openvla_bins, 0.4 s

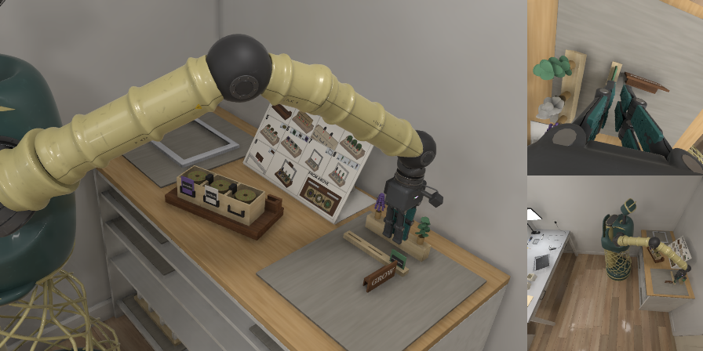R 324 138 1311, -6 85 53, -75 31 -58, 12. Base. Camera 915, 4 -85 -53

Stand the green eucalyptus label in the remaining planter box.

140 149 134 128 131 128 27 128 128 128
